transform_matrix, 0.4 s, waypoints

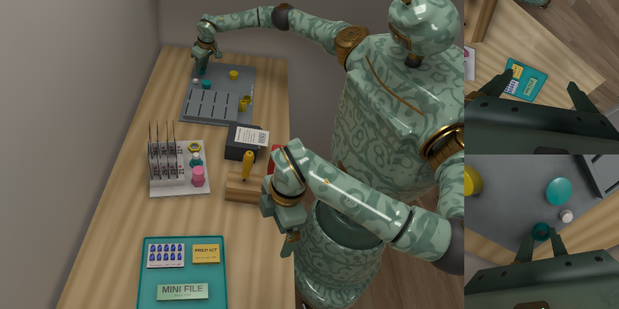R 445 -690 51, 8 -14 -99, 81 59 -1, 32. L 521 244 277, 0 0 -100, 0 100 0, 110. Base. Camera 788 605 955, -26 -63 -73, -95 30 8
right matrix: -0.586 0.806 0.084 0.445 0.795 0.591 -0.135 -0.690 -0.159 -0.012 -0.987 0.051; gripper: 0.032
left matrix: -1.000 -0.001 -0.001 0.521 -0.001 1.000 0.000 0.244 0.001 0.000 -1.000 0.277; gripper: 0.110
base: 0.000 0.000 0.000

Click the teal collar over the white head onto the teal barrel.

right matrix: -0.711 0.685 0.160 0.481 0.671 0.728 -0.138 -0.557 -0.211 0.010 -0.977 0.099; gripper: 0.000
left matrix: -1.000 -0.001 0.000 0.521 -0.001 1.000 0.000 0.245 0.000 0.000 -1.000 0.277
